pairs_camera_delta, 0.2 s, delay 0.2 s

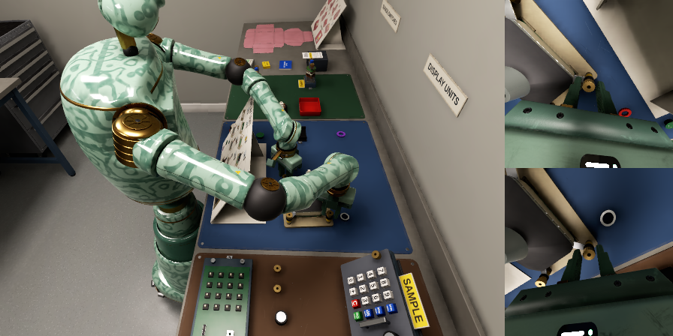R 252 145 940, 5 70 71, 92 24 -31, 28. L 120 30 1062, 5 70 71, -59 -56 59, 28. Base. Camera 848, -5 -70 -71

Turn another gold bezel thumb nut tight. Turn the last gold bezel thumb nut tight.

R: position x=+0 y=+0 z=+1 rotation rx=-2.6 ry=-34.5 rz=-35.2 | L: position x=+0 y=+0 z=+1 rotation rx=-2.8 ry=-37.9 rz=-38.8
